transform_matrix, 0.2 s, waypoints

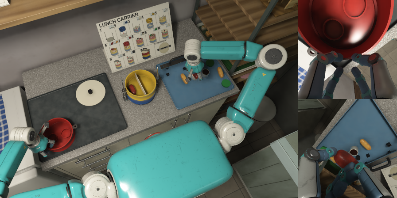R 377 -317 212, 0 -26 -96, 100 1 0, 59, tips 0 -34 123, -17 0 79, 0 38 124, 11 0 102. L 333 479 83, 1 -2 -100, 2 -100 2, 27, tips 0 20 123, 20 0 123, 0 -21 123, -21 0 123. Base. Camera -93 126 1156, 40 -17 -90, -38 -93 0
right matrix: -0.009 1.000 0.004 0.377 0.964 0.009 -0.264 -0.317 -0.264 0.002 -0.964 0.212; gripper: 0.059; thumb: 0.000 -0.034 0.123; index: -0.017 0.000 0.079; middle: 0.000 0.038 0.124; ring: 0.011 0.000 0.102
left matrix: 1.000 0.024 0.010 0.333 0.024 -0.999 -0.022 0.479 0.009 0.022 -1.000 0.083; gripper: 0.027; thumb: 0.000 0.020 0.123; index: 0.020 0.000 0.123; middle: 0.000 -0.021 0.123; ring: -0.021 0.000 0.123
base: 0.000 0.000 0.000

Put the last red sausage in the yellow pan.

right matrix: -0.010 1.000 0.004 0.394 0.964 0.011 -0.264 -0.272 -0.264 0.002 -0.964 0.235; gripper: 0.044; thumb: 0.000 -0.031 0.122; index: -0.018 0.000 0.079; middle: 0.000 0.033 0.123; ring: 0.014 0.000 0.099
left matrix: 1.000 0.024 0.009 0.334 0.025 -0.999 -0.023 0.479 0.009 0.023 -1.000 0.083; index: 0.021 0.000 0.123; middle: 0.000 -0.020 0.123
